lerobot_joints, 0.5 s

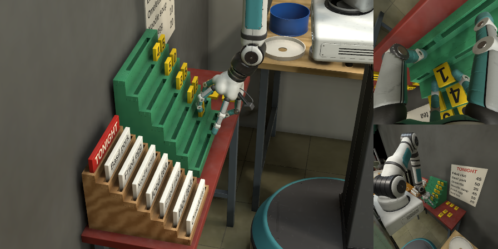R joints -31 47 134 36 -29 1, 453 153 95, 48 -5 -88, 87 -9 48, 66, tips 0 -39 146, 98 -32 141, 27 33 146, -26 33 146, -100 -33 139. Torso joints 779. Base. Camera 287 1773 1191, 12 -81 -58, -99 -14 -1
{"j1.pos": -30.9, "j2.pos": 46.6, "j3.pos": 134.2, "j4.pos": 35.6, "j5.pos": -29.2, "j6.pos": 1.2, "grip.pos": 42, "thumb_x.pos": 0.0, "thumb_y.pos": -39.0, "thumb_z.pos": 145.6, "index_x.pos": 97.7, "index_y.pos": -32.0, "index_z.pos": 140.9, "middle_x.pos": 26.6, "middle_y.pos": 32.6, "middle_z.pos": 145.9, "ring_x.pos": -26.3, "ring_y.pos": 32.9, "ring_z.pos": 146.3, "little_x.pos": -100.4, "little_y.pos": -33.1, "little_z.pos": 139.3, "t1.pos": 779.5, "forward.pos": 0.0, "left.pos": 0.0, "turn_left.pos": 0.0}

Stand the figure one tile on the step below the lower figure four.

{"j1.pos": -31.6, "j2.pos": 47.4, "j3.pos": 134.6, "j4.pos": 35.0, "j5.pos": -30.2, "j6.pos": 2.7, "grip.pos": 41, "thumb_x.pos": 0.0, "thumb_y.pos": -41.0, "thumb_z.pos": 145.6, "index_x.pos": 98.1, "index_y.pos": -31.8, "index_z.pos": 140.3, "middle_x.pos": 24.6, "middle_y.pos": 33.6, "middle_z.pos": 145.9, "ring_x.pos": -24.3, "ring_y.pos": 32.9, "ring_z.pos": 146.3, "little_x.pos": -101.5, "little_y.pos": -33.1, "little_z.pos": 138.3, "t1.pos": 779.5, "forward.pos": 0.0, "left.pos": -0.1, "turn_left.pos": 0.0}
